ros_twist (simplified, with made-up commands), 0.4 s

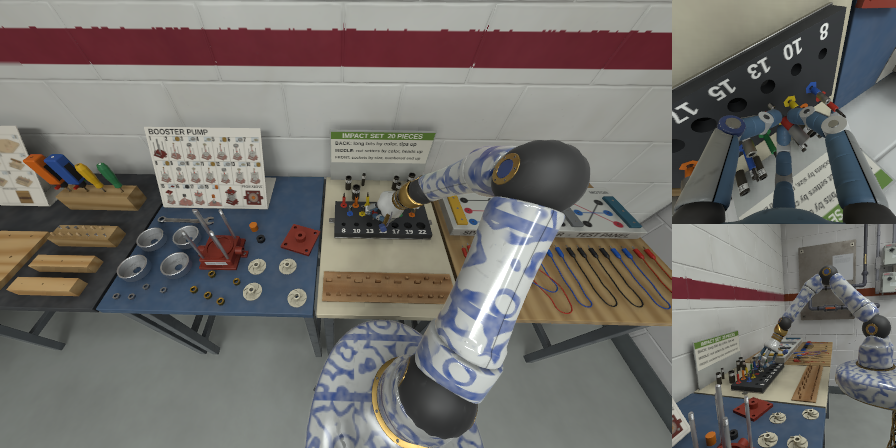R 597 38 84, 41 39 -82, 64 52 56, 10, tips 0 -12 145, 12 6 146, -12 7 146. Base. Camera 16 154 727, 63 2 -78, 3 -100 0

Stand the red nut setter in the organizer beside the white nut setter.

twist: {linear: {x: 0.077, y: -0.046, z: -0.033}, angular: {x: 0.25, y: -0.38, z: 0.17}}
gripper: {position: 0.000}
thumb: {thumb_x: 0.000, thumb_y: 0.003, thumb_z: -0.001}
index: {index_x: 0.004, index_y: -0.002, index_z: 0.000}
middle: {middle_x: -0.003, middle_y: -0.003, middle_z: 0.000}
cmd_vel: {linear: {x: 0.000, y: 0.000}, angular: {z: 0.000}}
